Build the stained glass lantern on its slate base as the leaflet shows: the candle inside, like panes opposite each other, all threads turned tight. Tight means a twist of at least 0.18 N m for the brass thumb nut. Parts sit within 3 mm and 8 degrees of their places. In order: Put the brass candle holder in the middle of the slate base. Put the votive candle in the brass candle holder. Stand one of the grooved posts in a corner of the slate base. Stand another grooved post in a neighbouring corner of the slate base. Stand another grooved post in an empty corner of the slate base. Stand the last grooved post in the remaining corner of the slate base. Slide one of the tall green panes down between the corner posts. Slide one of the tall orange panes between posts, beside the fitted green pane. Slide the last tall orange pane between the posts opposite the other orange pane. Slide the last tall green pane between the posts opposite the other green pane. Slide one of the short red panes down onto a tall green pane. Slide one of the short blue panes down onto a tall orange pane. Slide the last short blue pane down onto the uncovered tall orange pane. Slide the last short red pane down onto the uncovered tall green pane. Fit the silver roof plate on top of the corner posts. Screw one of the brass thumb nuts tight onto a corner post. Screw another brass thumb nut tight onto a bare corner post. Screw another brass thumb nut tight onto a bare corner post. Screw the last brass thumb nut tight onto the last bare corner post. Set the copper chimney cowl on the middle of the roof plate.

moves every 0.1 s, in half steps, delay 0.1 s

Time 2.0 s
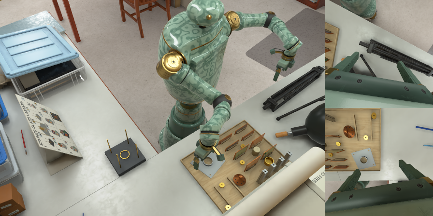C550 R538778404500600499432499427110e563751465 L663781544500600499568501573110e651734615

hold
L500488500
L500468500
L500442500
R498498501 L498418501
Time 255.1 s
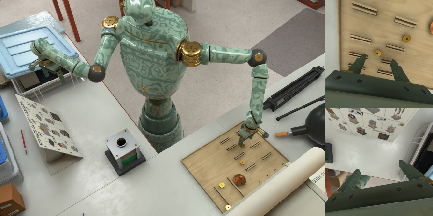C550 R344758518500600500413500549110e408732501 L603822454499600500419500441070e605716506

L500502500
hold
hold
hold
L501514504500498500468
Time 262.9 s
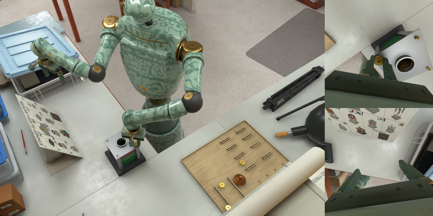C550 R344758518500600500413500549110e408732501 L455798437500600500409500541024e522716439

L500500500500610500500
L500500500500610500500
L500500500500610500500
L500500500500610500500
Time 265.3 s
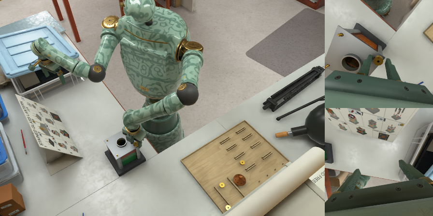C550 R344758518500600500413500549110e408732501 L455798438499600500593501464038e518706440

L500498500499392498500
L501498502500388500500
L501500502500388500500e504502499
L501500502500390500500
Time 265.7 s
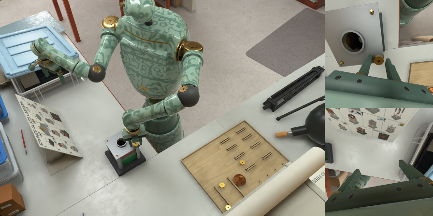C550 R344758518500600500413500549110e408732501 L455798438500600501590500543038e519708439

L500498500498390501500
L500500500500390500500
L500500500500390500500
L501500502500390500500
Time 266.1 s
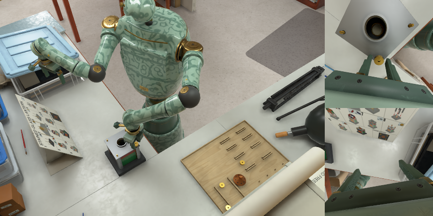C550 R344758518500600500413500549110e408732501 L455798437500600500529500596038e520710439

L499498503500390500500
L501498502500390500500
L500500500500390500500
L500500500499390498500
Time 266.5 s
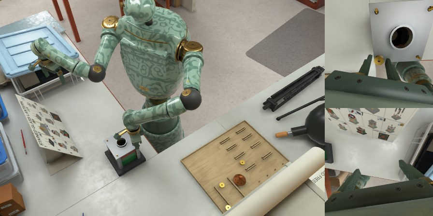C550 R344758518500600500413500549110e408732501 L455798438499600501450499586038e522713439

L500500500499388498500
L500498500498390501500
L501498502500390500500
L501500502500390500500
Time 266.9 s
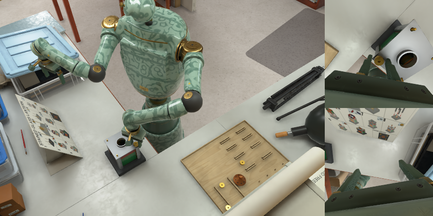C550 R344758518500600500413500549110e408732501 L455798438500600500402500521038e523717439

L500500500500390500500
L498500501500390500500e507512500
L501500502500390500500
L501498502500388500500
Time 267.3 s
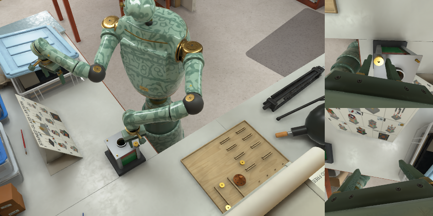C550 R344758518500600500413500549110e408732501 L455798438499600500418500442038e524721439

L500498500500388500500
L498500501500390500500
L501500502500390500500
L501500502500396500500
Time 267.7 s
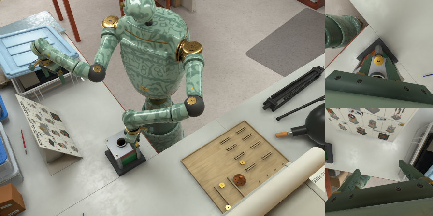C550 R344758518500600500413500549110e408732501 L455798437499600500488500401038e526725439

L501500502500426500500
L500498500500458500500
L500498500500484500500
L500498500500496500500
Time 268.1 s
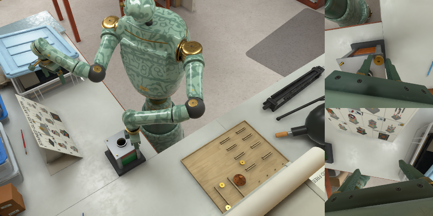C550 R344758518500600500413500549110e408732501 L455798437499600500525500403038e526728439

hold
hold
L501500502500532500462
L500500500500568500500e493480497
L500498500500590500500
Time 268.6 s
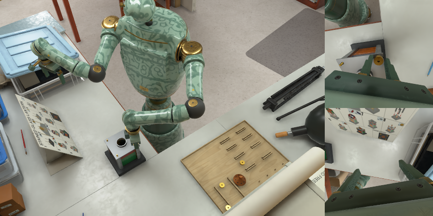C550 R344758518500600500413500549110e408732501 L455798438499600500510500400025e526726439

L500498500500604500500
L500498500500610500500
L500498500498612501500
L500498500498610501500
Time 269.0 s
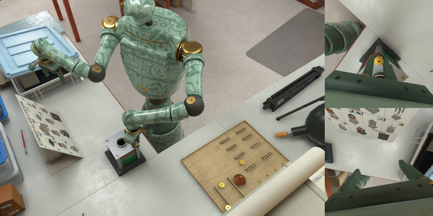C550 R344758518500600500413500549110e408732501 L455798438499600501438500422025e525722439

L500498500500610500500
L500498500500612500500
L500498500500610500500
L500498500498610501500
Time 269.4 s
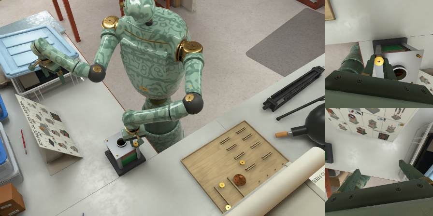C550 R344758518500600500413500549110e408732501 L455798438500600501400500494024e523718439

L500498500498610501500e488476501
L500498500500612500500
L500498500500610500500
L502498499498610501500
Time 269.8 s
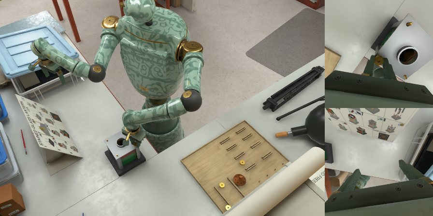C550 R344758518500600500413500549110e408732501 L455798438500600500428500569024e521714439

L502500499500610500500
L502500499500610500500
L502500499500610500500
L502500499500612500500
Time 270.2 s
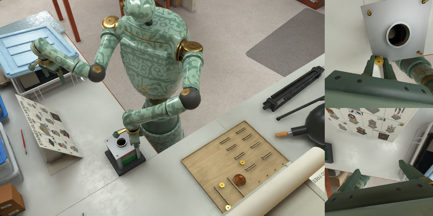C550 R344758518500600500413500549110e408732501 L455798438500600500502500600024e520711439

L502500499500610500500
L502500499500610500500
L502500499500610500500
L502500499500610500500
